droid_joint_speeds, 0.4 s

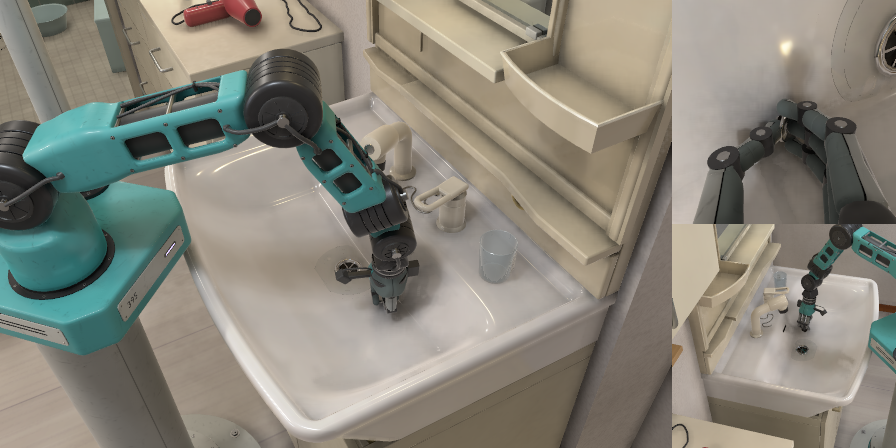R joints -22 72 88 -13 21 -92, 475 251 673, -9 19 -98, -46 86 21, 0, tips 0 -7 121, 19 2 121, 0 9 123, -19 6 123. Camera 696 -507 1590, -28 69 -67, 94 32 -6

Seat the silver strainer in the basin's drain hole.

[-0.08, -0.11, 0.15, 0.03, -0.05, 0.06, 1.00, 0.000, 0.000, 0.000, 0.000, 0.000, 0.000, 0.000, 0.000, 0.000, 0.000, 0.000, 0.000]
